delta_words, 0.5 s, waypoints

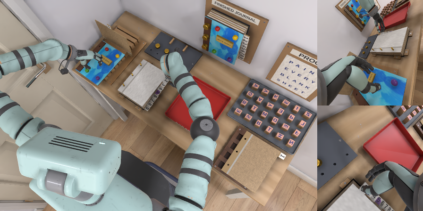R -71 983 505, -51 77 38, 61 64 -46, 20, tips 13 23 105, 20 56 105, 6 55 105. L -403 910 564, 0 100 0, -92 0 -39, 38, tips 12 -14 104, 20 -65 106, 5 -65 105. Base. Camera 1029, -12 92 36, 99 12 0

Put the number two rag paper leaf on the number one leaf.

R left 16 up 3 away 11 tipaway 4 tipleft 5 close 1t500500500i500500500m500501500 L right 0 open 1t500500500i500500500m500500500 B500500500
